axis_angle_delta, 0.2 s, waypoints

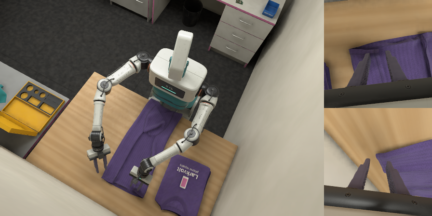R 736 -143 874, 47 30 -83, -79 56 -24, 42. L 723 90 842, 41 -7 -91, 0 -100 8, 39. Base. Camera 865 214 2456, -39 -13 -91, -47 88 8

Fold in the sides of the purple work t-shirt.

right position: 0.4 0.1 -0.2; rotation: 0.62 0.18 -0.76 8.6
left position: -0.1 0.0 -0.9; rotation: 0.66 -0.75 0.08 0.2
base: 0.0 0.0 0.0
